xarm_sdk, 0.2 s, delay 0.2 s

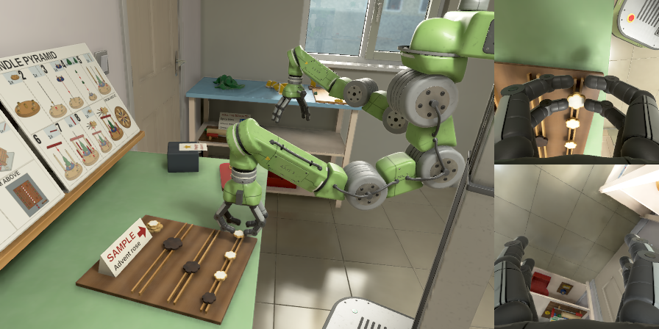R 594 -330 130, 0 0 -100, 60 80 0, 126, tips 18 -74 147, 18 74 147, -18 74 147, -18 -74 147. L 404 392 34, 0 0 -100, -95 -33 0, 12, tips 19 17 130, 18 -12 129, -18 -18 131, -18 18 131. Base. Camera 25 1065 566, 44 -80 -41, -86 -50 5
right.set_servo_cartesian([594.0, -329.6, 129.9, 180.0, 0.1, 142.9])
right.set_gripper_position(850)
right.move_thumb(18.4, -73.9, 146.7)
right.move_index(18.4, 73.7, 146.7)
right.move_middle(-18.4, 73.7, 146.7)
right.move_ring(-18.4, -73.7, 146.7)
left.set_servo_cartesian([404.2, 391.8, 34.4, -180.0, 0.1, -70.9])
left.set_gripper_position(83)
left.move_thumb(18.5, 16.7, 129.6)
left.move_index(18.4, -11.6, 128.6)
left.move_middle(-18.4, -18.1, 130.9)
left.move_ring(-18.4, 18.3, 131.0)
base.move(0.0, 0.0, 0.0)

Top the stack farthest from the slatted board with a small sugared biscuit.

right.set_servo_cartesian([594.0, -329.5, 129.8, 180.0, 0.1, 142.9])
right.move_index(18.4, 73.6, 146.7)
right.move_middle(-18.4, 73.6, 146.7)
right.move_ring(-18.4, -73.6, 146.7)
left.set_servo_cartesian([415.5, 373.4, 38.6, -180.1, 0.1, -74.9])
left.set_gripper_position(84)
left.move_thumb(18.5, 17.0, 129.4)
left.move_index(18.4, -11.4, 128.1)
left.move_middle(-18.4, -13.8, 128.5)
left.move_ring(-18.4, 13.9, 128.5)
base.move(0.0, 0.1, 0.0)
